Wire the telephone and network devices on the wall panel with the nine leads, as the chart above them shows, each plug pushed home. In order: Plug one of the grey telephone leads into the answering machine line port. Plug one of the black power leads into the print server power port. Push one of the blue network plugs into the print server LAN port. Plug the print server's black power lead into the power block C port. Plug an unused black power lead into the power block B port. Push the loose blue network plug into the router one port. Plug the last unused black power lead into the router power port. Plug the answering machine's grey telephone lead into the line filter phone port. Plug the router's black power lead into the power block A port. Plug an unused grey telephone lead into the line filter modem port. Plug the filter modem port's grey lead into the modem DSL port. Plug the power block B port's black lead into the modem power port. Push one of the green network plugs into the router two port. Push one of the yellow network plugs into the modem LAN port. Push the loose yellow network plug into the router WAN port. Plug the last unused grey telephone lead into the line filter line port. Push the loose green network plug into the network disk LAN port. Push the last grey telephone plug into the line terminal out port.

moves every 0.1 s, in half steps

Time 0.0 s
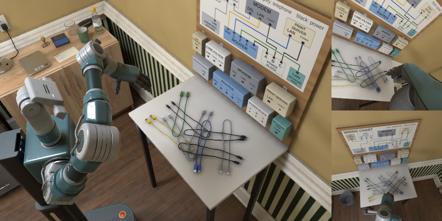C550 R454701451499600500598501521096t515488623i521606624m504606625r487607622l472604602e443661364

R496500503
Rm500498500
Ri498500500m500481499r500489501l500498501
Ri496500500m500456485r500458494l502476507
Ri495500500m502444462r502436467l506446496
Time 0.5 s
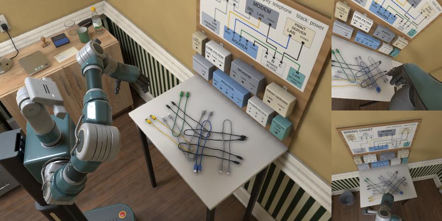C550 R454701451499600500598501521087t515488623i518605624m504574618r487579621l473591608e443661364

Rm502457456r503448447l507438468
Ri498500500m502481468r502475456l504461454
Rl502488462
Rm500499494
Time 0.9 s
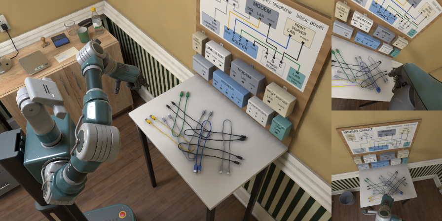C550 R454701451499600500598501521071t515488623i516605624m506544579r490540571l478539565e443661364

Ri499499500m500500495r500501495l501500494
R497494501t500506501i499494501
R497484501t500511501i500489501
R497482501t500512501i500486501
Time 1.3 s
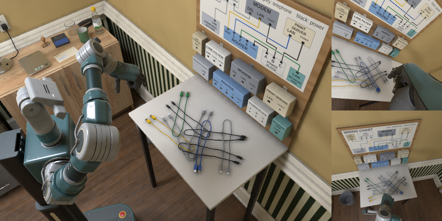C550 R454699451499600500598501521059t515496624i515596625m506544574r490540567l479539560e442660364

Rt500513500i500487500
Rt500513500i500487500
Rt500513500i500488500
Rt500514500i500487500
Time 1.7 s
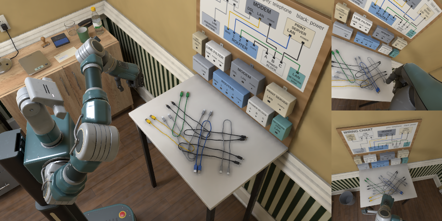C550 R454698451499600500598501521036t515511624i515580625m506544574r490540567l479539560e442660364

Rt500512500i500488500
R495500502t500510500i500488500
R494500504t500508500i500495500
R493500506t500508500i500495500
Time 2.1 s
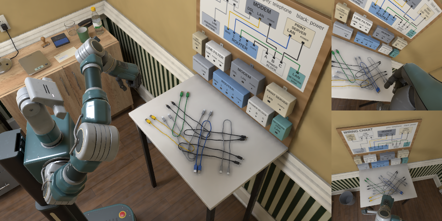C550 R454698451499600500598501521018t515523624i515569625m506544574r490540567l479539560e442660364

Rt500504499i500493499r500500499
Rt502521494i504475492m500500498r500500497l500501498
Rt500502500i500499500m501500500r500500499l500501500
R497498501t501513497i501490497m500500499r500500499l500500499
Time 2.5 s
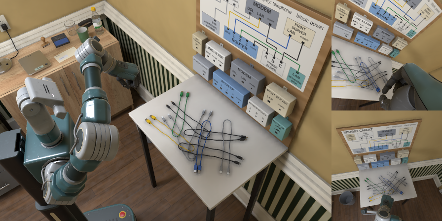C550 R454698451499600500598501521000t516535622i517556623m506544573r490540565l479540559e442660364

R497492501t499494502i498509503m500500501r500500501l500499501e500492500
R497480501t499494502i498507502e500480500
R496466503e500466500
R496456503i499506501e500458500
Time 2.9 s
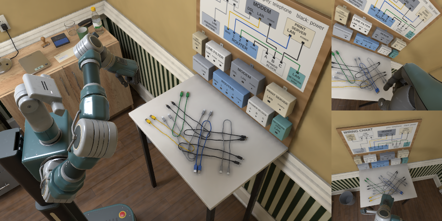C550 R454693451499600500598501521009t515529624i515564625m506544574r490540566l478539559e442656364

R496446503e499454502
R497444501e499454502
R497450501e500456500
R496456503e500458500
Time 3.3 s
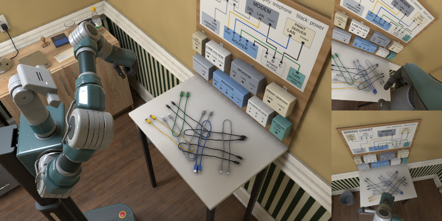C550 R454682451499600500598501521011t515528625i515565625m506544574r490540566l478539559e441647364

R496460503e502460501
R496460503e502460501
R497458501e500458500
R497458501e500458500
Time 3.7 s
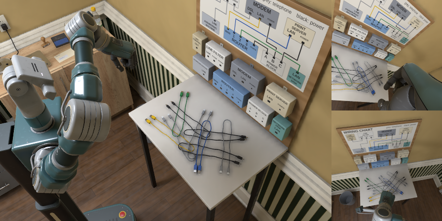C550 R454673451499600500598501521011t515528625i515565625m506544574r490540566l478539559e441638364

R496458503e502458501
R496458503e502458501
R496460503e502458501
R496458503e500458500
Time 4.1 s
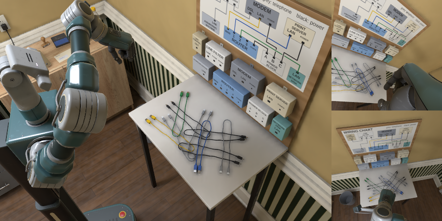C550 R454665451499600500598501521011t515528625i515565625m506544574r490540566l478539559e441629364

R496460503e502458501
R495466502e503458499
R495478502e504470500
R497492501
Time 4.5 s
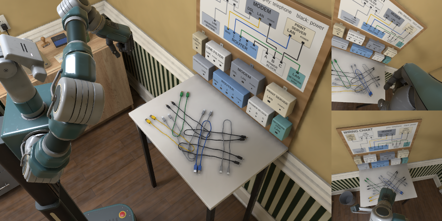C550 R454659451499600500598501521011t515528625i515565625m506544574r490540566l478539559e442621364

hold
hold
hold
hold
B500500501
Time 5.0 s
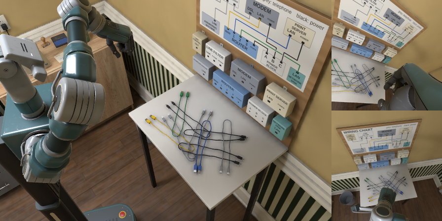C550 R454659451499600500598501521011t515528625i515565625m506544574r490540566l478539559e442621364

B501500505
B502500513
B504499522
B505499531
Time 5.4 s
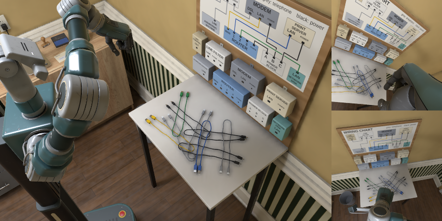C550 R453659454499600500597501524011t515528625i515565625m506544574r490540566l478539559e444621366

B506499539
B507499546
B508498553
B509498559
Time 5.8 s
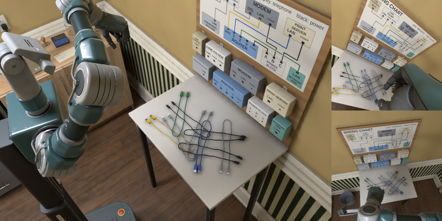C550 R448659466499600500592501539011t515528625i515565625m506544574r490540566l478539559e451621376

B510498566
B512498571
B512498576
B513498579
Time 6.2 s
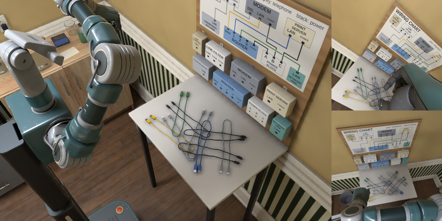C550 R438659481499600500582501557011t515528625i515565625m506544574r490540566l478539559e460621394

B513498582
B514498585
B514498586
B514498587
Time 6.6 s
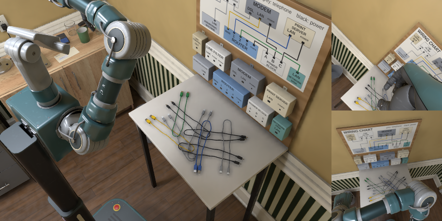C550 R423659496500600499566501575011t515528625i515565625m506544574r490540566l478539559e465621416

B513498586
B513498585
B513498583
B513498580
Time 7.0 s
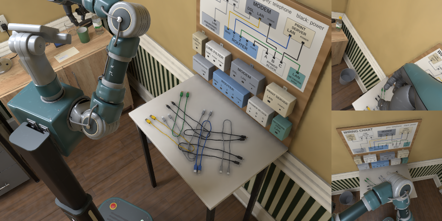C550 R407659505500600499548501588011t515528625i515565625m506544574r490540566l478539559e465621440

B512498576
B511498571
B511498567
B510498561
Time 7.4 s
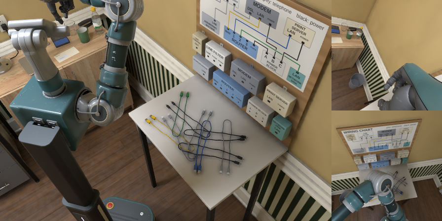C550 R387659512500600499526501597011t515528625i515565625m506544574r490540566l478539559e460621459

B509498554
B507499547
B506499540
B505499532
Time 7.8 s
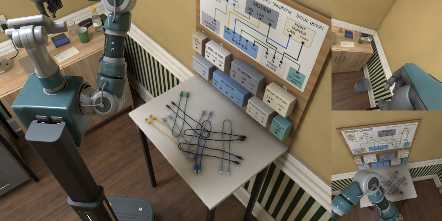C550 R376659513500600499513501599011t515528625i515565625m506544574r490540566l478539559e455621472

B504499523
B502500515
hold
hold
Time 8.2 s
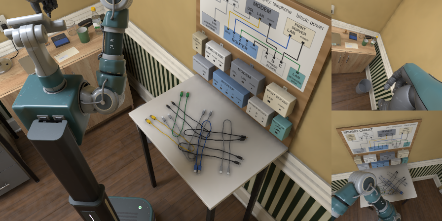C550 R373659513500600499510501600011t515528625i515565625m506544574r490540566l478539559e452621476

hold
hold
hold
hold
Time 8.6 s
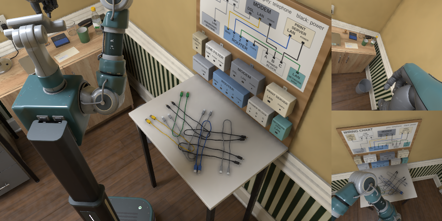C550 R373659513500600499510501600011t515528625i515565625m506544574r490540566l478539559e452621476

hold
R493502497499500502500
R489506495498500504500
R486510496495500506500
R484514497494500508500e501514521
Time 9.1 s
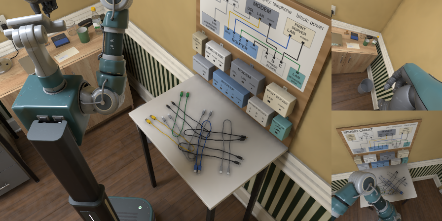C550 R371660513497600498510503600011t515528625i515565625m506544574r490540566l478539559e452621476

R479516497492500512500e501518525
R476520495491500514500e502520528
R472522493488500516500e502522529
R468524492487502518500e502528534
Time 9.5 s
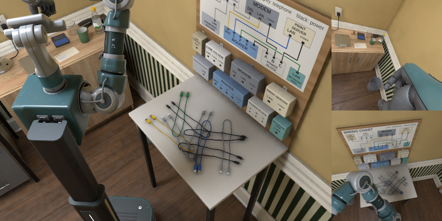C550 R367664512488599491509510599011t515528625i515565625m506544574r490540566l478539559e453625482

R467524491483502521500e503532537
R463526489483502523500e504536539
R462526487479504526500e503540541
R460526486476504526500e504546544
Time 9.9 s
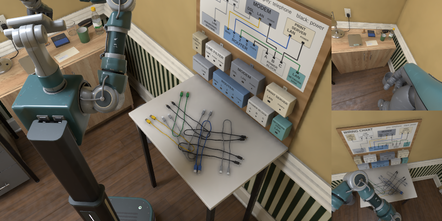C550 R359669510472594479508524597011t515528625i515565625m506544574r490540566l478539559e453632490

R459524483473506529500e503552546
R458522480470508530500e503558546
R457518478467508533500e503564546
R458516476464510534500e503570546
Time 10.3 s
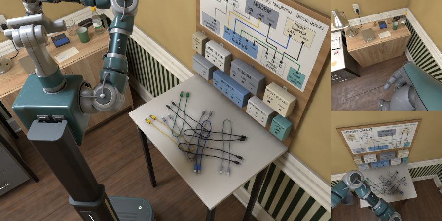C550 R350673506451579463506546589011t515528625i515565625m506544574r490540566l478539559e453644499

R460512477460510534500e503576546
R462506478457512535500e502582543
R464500478453514535500e502586538
R467496480448516535500e499592535
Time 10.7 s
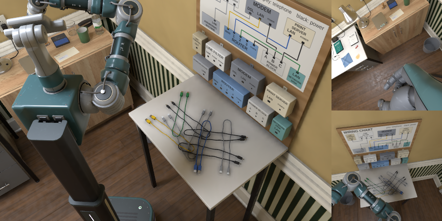C550 R342674501431550448498571570011t515528625i515565625m506544574r490540566l478539559e453660508

R473490483444516533500e501598531
R478486490442516534500e499604526
R485480495437518535500e500612520
R492478503434518533500e499614513
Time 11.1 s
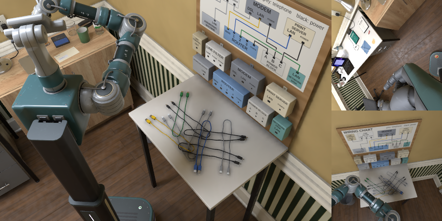C550 R337669499416508446485592536011t515528625i515565625m506544574r490540566l478539559e453681513

R498476510430516531500e500612504
R505476518427516532500e497616496
R514476527426516531500e494622489
R523480535421514531500e497624479
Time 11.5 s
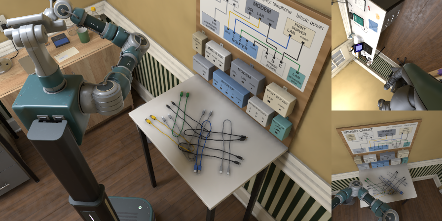C550 R338662503414464464465593490011t515528625i515565625m506544574r490540566l478539559e453704513

R531484546419514531500e495622469
R539492554417512531500e495620460
R547500560417510531500e493618450
R555512566414508532500e491616440
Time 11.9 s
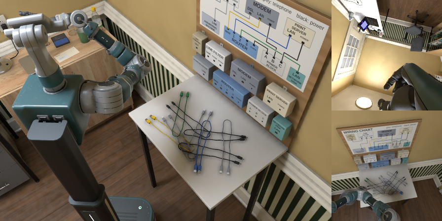C550 R345659514422437498447568450011t515528625i515565625m506544574r490540566l478539559e452729505

R562522569414506532500e488610432
R570536573415504535500e487606423
R576548573417504536500e486598416
R581562571417504536500e485592409
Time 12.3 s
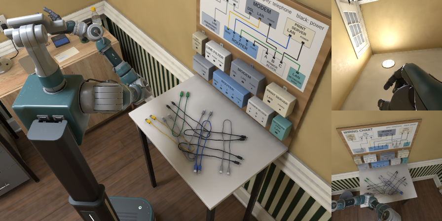C550 R362666534441435548434505425011t515528625i515565625m506544574r490540566l478539559e450750490

R586574567418504539500e486584403
R591588561420504542500e485576396
R594598553422504543500e485566391
R597610543426506545500e485556387
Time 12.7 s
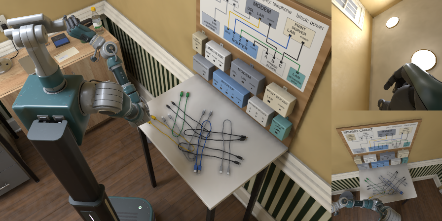C550 R383684548458460581440446442011t515528625i515565625m506544574r490540566l478539559e448766468

R601618534429508544500e486548385
R608628524433514544500e487538381
R621636515440522538500e492528381
R643648506445532527500e499518380
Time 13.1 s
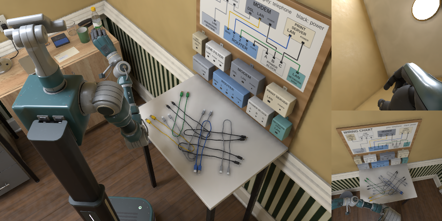C550 R407712555474493596459411482011t515528625i515565625m506544574r490540566l478539559e446774444

R677654495449546514500e512506382
R721652482452564504500e524496388
R756628468458576509500e532488404
R756588455470576526500
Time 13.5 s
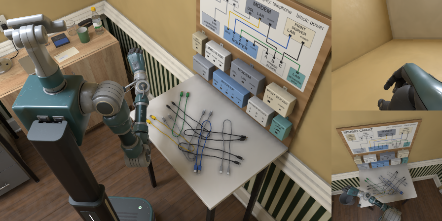C550 R452744552513526596471409529011t515528625i515565625m506544574r490540566l478539559e450774421

R721552449484568543500e525488456
R674534449495560557500e519492474
R641528449503554563500e511494485
R614536450508548568500e503498493
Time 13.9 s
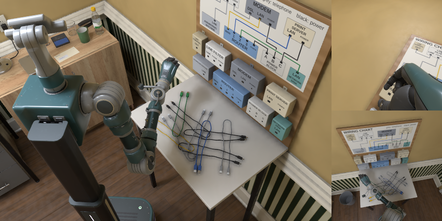C550 R490753542536542583515409539011t515528625i515565625m506544574r490540566l478539559e454772413

R596540450512546568500e500500496
R581544450513544566500e499500497
R569546448513542561500e498500499
R557550449513538557500e498500499
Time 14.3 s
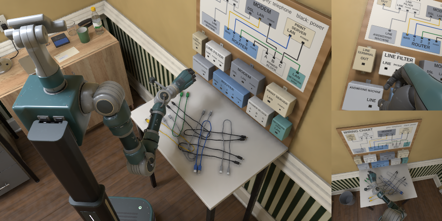C550 R512764530538555574570430516011t515528625i515565625m506544574r490540566l478539559e454772412

R545550451513538552500e500500500
R536550451510536549500e502500501
R529548452509534546500e502500501
R523546456507532541500e502500501
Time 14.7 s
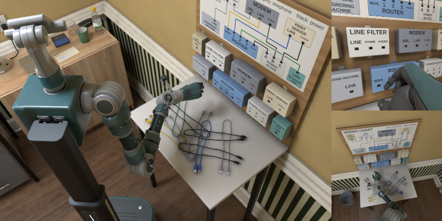C550 R521776519535563570591460490011t515528625i515565625m506544574r490540566l478539559e453772411

R516542457507530537500e502500501
R510540460504528533500e502500501
R506536463504526529500e502500501
R504530469503522526500e502498501
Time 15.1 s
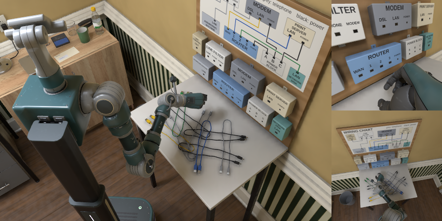C550 R523783512533567566594481472011t515528625i515565625m506544574r490540566l478539559e453772411

R502526472503518521500e503498499
R500522476502516519500e503500499
R499518479500514513500e503500499
R498512486500510509500e502500501
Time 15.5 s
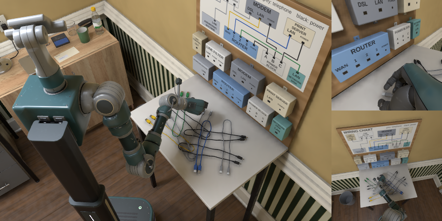C550 R524790506531571563591497458011t515528625i515565625m506544574r490540566l478539559e453772411

R496508489501506507500e503500499
hold
hold
hold
hold
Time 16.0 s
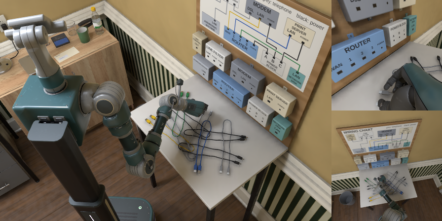C550 R524791504531572562590500456011t515528625i515565625m506544574r490540566l478539559e453772410

hold
hold
R500498500
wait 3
R493498486
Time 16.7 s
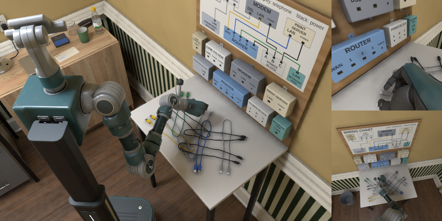C550 R524791504531572562590500456011t515528625i515565625m506544574r490540566l478539559e453772411

R489500473e506488468
R488514464e516480452
R491528467500500500500e510484460
R498544486e498496486
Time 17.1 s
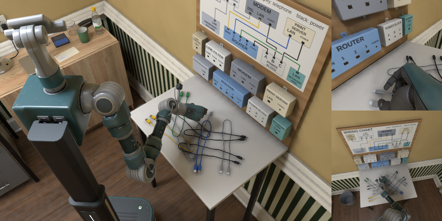C550 R523794498531572562590500456011t515528625i515565625m506544574r490540566l478539559e454769403

R502550505e496504509
R504544515e500506518
R503534512e501504516
R502516505
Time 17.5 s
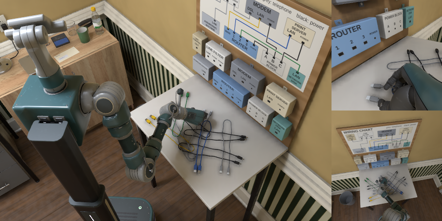C550 R524803500531572562590500456011t515528625i515565625m506544574r490540566l478539559e453770405

hold
R498498499
hold
R499500502
R504500515500498500500
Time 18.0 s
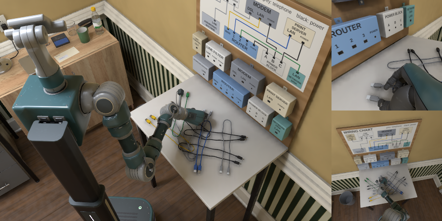C550 R524803500531572562590500456011t515528625i515565625m506544574r490540566l478539559e453770405

R511504529500494500500
R512512530500492500500
R509522524500492500500
R503526512
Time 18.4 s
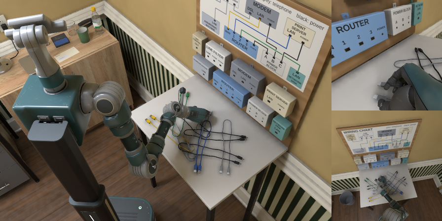C550 R526806506528572564592500460011t515528625i515565625m506544574r490540566l478539559e456771409

R500522504500498500500
R497518501e506498501
R498514499e507498499
R499510497e504500502
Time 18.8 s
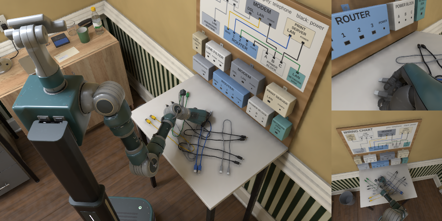C550 R526810507527572564592500461011t516528625i515565625m506544574r490540566l478539559e457771410

R499508497
R498508499
Rt498501499
Ri499500500
Rt497501499
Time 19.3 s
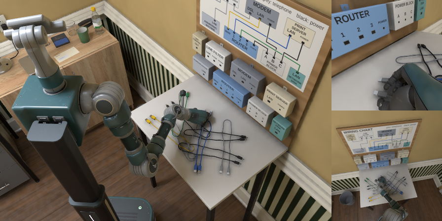C550 R526811507527572564592500461011t517528624i516565625m506544574r490540566l478539559e457771410

Rt498503499
R496506498498500499500t499509498i501494498m500500498r500500499l501501499
R496504500497500496500t500516496i502487496m500500497r500500497l501501497
R496502500496500494500t501518494i503483494m500500497
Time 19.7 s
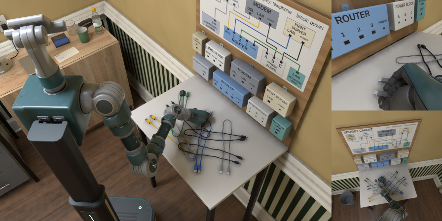C550 R526811507528572564592499461001t517535623i516559623m506544572r490540565l479539558e456771410

Rt500512496i502489496m500500497r500500497
Rt499503500i500497500m500500497r500500497l501500498
Rt498499501i499501501m500500497l500500498
Rt499502500i500497500m500500497r500500497l500500498
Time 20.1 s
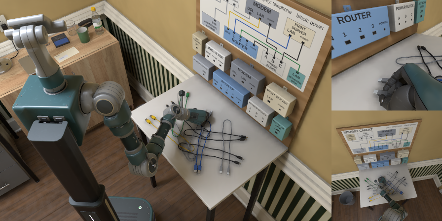C550 R526811507529572563592496461000t517537623i516560624m506544569r490540561l479540555e456771410

Rt499508497i501490497m500500497r500500497l500500498
Rt500511496i502487495m500500497l500501498
R498502499t500513495i502486494m500500497r500501498l500501498
R498500499t500515494i503484494m500500497r500501498
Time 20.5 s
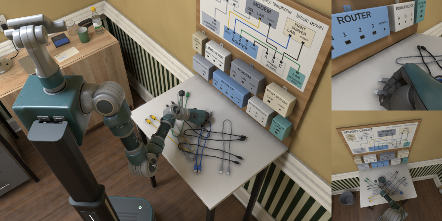C550 R526811507529572563592496461000t517537623i516559624m507544565r490540558l478540553e456771410

R498492499m500501498l500501498
R498480499t500514495i503486495m500501498r500501498
R498464499t500507498i501492497l500501499
R496450503t500504499i500495498r500501499
